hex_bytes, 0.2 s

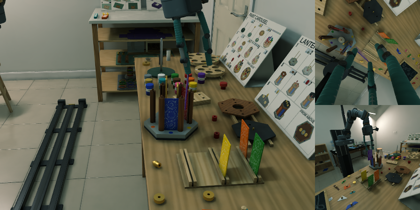R 103 272 830, 25 97 -5, 96 -25 -7, 63. Base. Camera 1360, 0 43 90, 100 0 0

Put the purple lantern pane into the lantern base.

9676EB6B883F7879288E3800800800
